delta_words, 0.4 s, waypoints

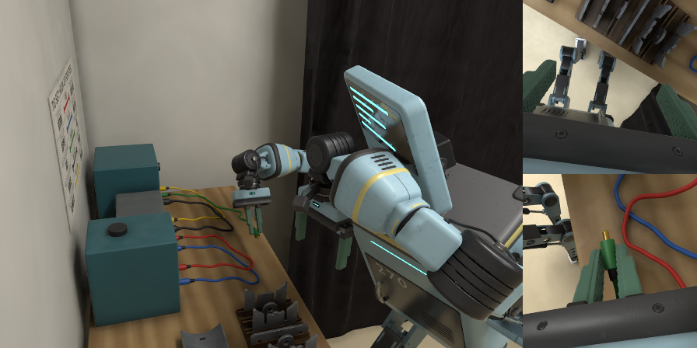R 10 666 1086, 17 79 -59, -96 2 -26, 15. L 140 483 727, 0 100 0, -59 0 81, 110. Base. Camera 1615, 2 41 91, 100 -4 0

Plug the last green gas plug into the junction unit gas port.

R left 75 up 22 away 43 cw 26 close 15 L right 0 B500500500
